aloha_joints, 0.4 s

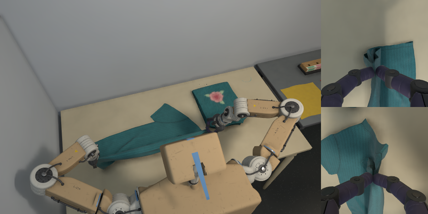R joints 121 57 -118 129 -56 -1 -22, 385 -252 189, 30 29 -91, -95 0 -31, 0, tips 0 -10 144, 0 5 143. L joints 131 57 -130 126 -71 -5 -25, 386 384 189, 31 9 -95, 95 0 31, 0, tips 0 10 144, 0 -6 142. Torso joints 494. Base. Camera -283 186 1409, 59 -15 -80, -28 -96 -3
[2.294, 0.996, -2.266, 2.207, -1.232, -0.087, -0.441, 0.00, 0.000, 0.010, 0.144, 0.000, -0.006, 0.142, 2.104, 0.990, -2.059, 2.244, -0.972, -0.011, -0.376, 0.00, 0.000, -0.010, 0.144, 0.000, 0.005, 0.143, 0.494, 0.000, 0.000, 0.000]

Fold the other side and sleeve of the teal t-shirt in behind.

[2.188, 1.027, -2.303, 2.268, -1.217, -0.125, -0.416, 0.00, 0.000, -0.014, 0.130, 0.000, 0.024, 0.123, 1.990, 1.006, -2.099, 2.303, -0.949, -0.058, -0.356, 0.00, 0.000, 0.014, 0.130, 0.000, -0.027, 0.121, 0.494, 0.000, 0.000, 0.000]
